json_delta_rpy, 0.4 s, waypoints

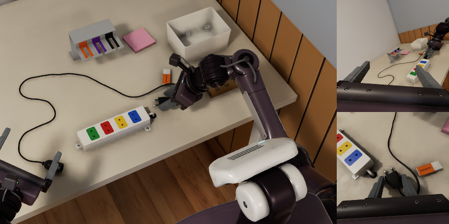R 656 -30 19, 33 51 -80, 84 -54 0, 41. L 457 335 222, 87 -48 -7, -46 -78 -42, 110. Camera -238 243 1203, 57 -18 -80, -28 -96 2

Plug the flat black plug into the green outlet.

{"right": {"position": {"x": 3.0, "y": 1.8, "z": -2.0}, "rotation": {"roll": 0.2, "pitch": 0.5, "yaw": 20.7}}, "left": {"position": {"x": -0.1, "y": 0.0, "z": 0.0}, "rotation": {"roll": 0.0, "pitch": -0.1, "yaw": 0.0}}}
